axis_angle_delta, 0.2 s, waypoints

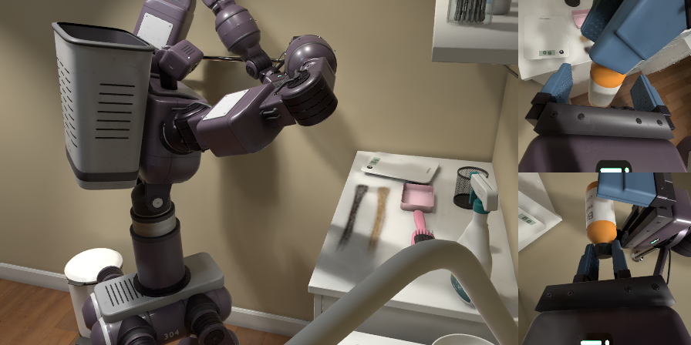R 495 -153 306, 31 59 -75, -58 74 34, 23. L 482 -134 249, 26 -83 -49, -95 -30 1, 94. Camera -306 -1458 741, 40 81 -43, 89 -46 -3

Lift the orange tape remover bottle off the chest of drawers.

right position: 0.1 0.0 0.0; rotation: 0.72 0.68 0.11 0.1; gripper: 0.0
left position: 0.1 -0.1 -0.1; gripper: 5.4
